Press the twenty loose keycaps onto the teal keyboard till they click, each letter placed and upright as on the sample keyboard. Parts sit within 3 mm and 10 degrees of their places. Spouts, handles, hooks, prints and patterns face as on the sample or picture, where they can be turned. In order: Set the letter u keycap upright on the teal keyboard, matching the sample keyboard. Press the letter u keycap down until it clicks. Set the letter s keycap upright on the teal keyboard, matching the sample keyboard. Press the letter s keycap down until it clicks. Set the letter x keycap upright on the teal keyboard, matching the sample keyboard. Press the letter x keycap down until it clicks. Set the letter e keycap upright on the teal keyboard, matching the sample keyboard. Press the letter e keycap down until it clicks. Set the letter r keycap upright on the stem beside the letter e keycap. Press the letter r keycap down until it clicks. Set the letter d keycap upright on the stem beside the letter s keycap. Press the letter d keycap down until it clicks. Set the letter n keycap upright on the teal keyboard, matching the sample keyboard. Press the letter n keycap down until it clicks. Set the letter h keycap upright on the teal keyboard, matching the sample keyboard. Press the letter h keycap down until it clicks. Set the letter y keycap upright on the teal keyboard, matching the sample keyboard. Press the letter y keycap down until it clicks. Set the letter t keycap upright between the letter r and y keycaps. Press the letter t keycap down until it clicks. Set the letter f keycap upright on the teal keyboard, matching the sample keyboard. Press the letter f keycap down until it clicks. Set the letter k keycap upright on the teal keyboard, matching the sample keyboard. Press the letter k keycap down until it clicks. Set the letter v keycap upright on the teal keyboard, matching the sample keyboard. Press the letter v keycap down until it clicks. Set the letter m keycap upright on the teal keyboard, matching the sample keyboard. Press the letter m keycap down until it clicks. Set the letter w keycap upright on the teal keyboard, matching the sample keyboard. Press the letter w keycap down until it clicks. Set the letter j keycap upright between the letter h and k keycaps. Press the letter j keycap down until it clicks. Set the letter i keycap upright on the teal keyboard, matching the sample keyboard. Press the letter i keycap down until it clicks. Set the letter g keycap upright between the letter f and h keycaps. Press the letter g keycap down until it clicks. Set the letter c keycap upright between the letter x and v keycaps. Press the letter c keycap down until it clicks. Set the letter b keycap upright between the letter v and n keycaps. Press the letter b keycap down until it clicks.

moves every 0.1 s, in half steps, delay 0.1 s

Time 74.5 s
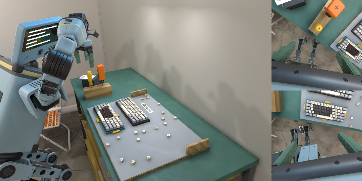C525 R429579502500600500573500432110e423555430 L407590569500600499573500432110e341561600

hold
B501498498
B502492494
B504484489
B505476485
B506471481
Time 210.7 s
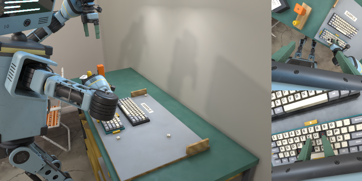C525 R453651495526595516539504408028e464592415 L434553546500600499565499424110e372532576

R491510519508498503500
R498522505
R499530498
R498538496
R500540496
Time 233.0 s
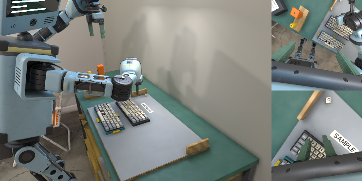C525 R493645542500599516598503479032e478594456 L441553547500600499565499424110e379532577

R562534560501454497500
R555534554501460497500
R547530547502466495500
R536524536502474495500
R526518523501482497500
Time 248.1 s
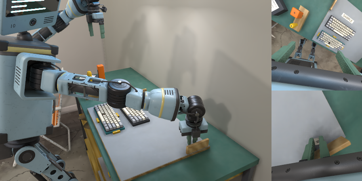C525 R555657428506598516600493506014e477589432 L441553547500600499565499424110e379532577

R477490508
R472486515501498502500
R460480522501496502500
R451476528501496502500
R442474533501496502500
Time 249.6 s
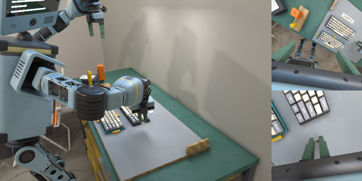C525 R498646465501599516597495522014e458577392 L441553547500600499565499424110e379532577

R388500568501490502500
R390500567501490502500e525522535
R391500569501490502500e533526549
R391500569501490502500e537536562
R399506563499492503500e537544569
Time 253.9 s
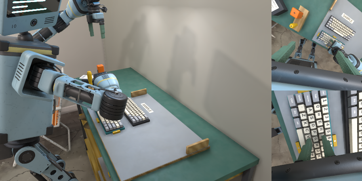C525 R449650501499598518590494542028e472594418 L442553547500600499565499424110e379532577

hold
hold
hold
R502486495496500500540
R503468488491500500540
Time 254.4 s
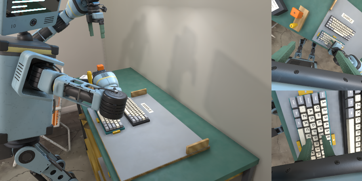C525 R449647501499598518590493542028e472593418 L441553546500600499565499424110e379532577

R509442481485500500540
R514426476478498501540
R511436480480498500540e513468520
R507458486487500501534
R503480492494500501500
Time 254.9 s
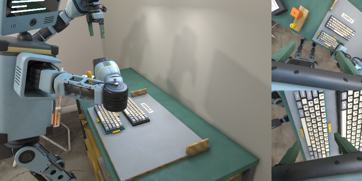C525 R451631496499600503590500543105e475586422 L441553547500600499565499424110e379532577

hold
hold
hold
hold
hold
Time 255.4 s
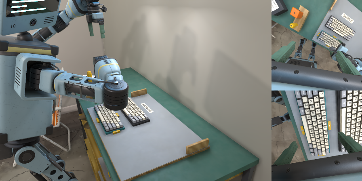C525 R451631495499600502590500544110e475586422 L441553547500600499565499424110e379532577

hold
hold
hold
hold
hold
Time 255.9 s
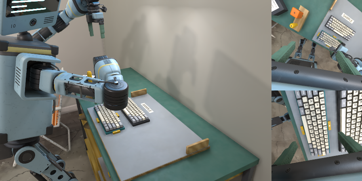C525 R451631495499600502590500543110e475586422 L441553547500600499565499424110e379532577

done
